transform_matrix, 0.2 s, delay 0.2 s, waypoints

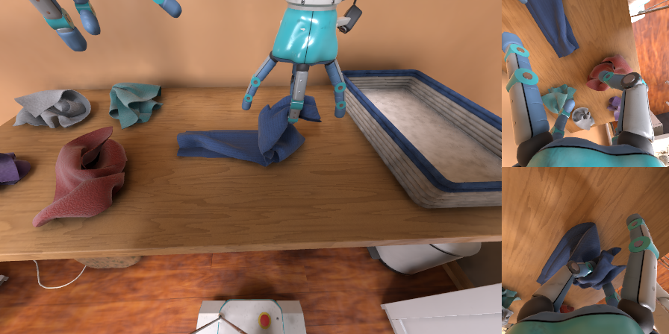R 425 -68 78, 1 0 -100, -99 15 -1, 0, tips 0 13 115, 76 0 122, 0 26 120, -76 0 122. L 385 174 191, 0 -1 -100, -94 -35 0, 55, tips 0 34 123, 95 0 110, 0 -34 123, -94 0 110. Base. Head 0 48. Camera 155 0 233, 67 0 -74, 0 -100 0
right matrix: -0.150 -0.989 0.008 0.425 -0.989 0.150 0.000 -0.068 -0.001 -0.008 -1.000 0.078; gripper: 0.000; thumb: 0.000 0.013 0.115; index: 0.076 0.000 0.122; middle: 0.000 0.026 0.120; ring: -0.076 0.000 0.122
left matrix: 0.351 -0.936 0.000 0.385 -0.936 -0.351 -0.011 0.174 0.010 0.004 -1.000 0.191; gripper: 0.055; thumb: 0.000 0.034 0.123; index: 0.095 0.000 0.110; middle: 0.000 -0.034 0.123; ring: -0.094 0.000 0.110
base: 0.000 0.000 0.000
head: 0.001 0.838

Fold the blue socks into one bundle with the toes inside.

right matrix: -0.079 -0.997 0.006 0.429 -0.997 0.079 0.000 -0.054 -0.001 -0.006 -1.000 0.072; thumb: 0.000 0.032 0.095; index: 0.075 0.000 0.122; middle: 0.000 -0.012 0.093; ring: -0.075 0.000 0.122
left matrix: 0.351 -0.936 0.000 0.384 -0.936 -0.351 -0.011 0.174 0.010 0.004 -1.000 0.191; gripper: 0.054; thumb: 0.000 0.035 0.123; index: 0.096 0.000 0.109; ring: -0.096 0.000 0.108
base: 0.001 0.000 0.000
head: 0.002 0.838
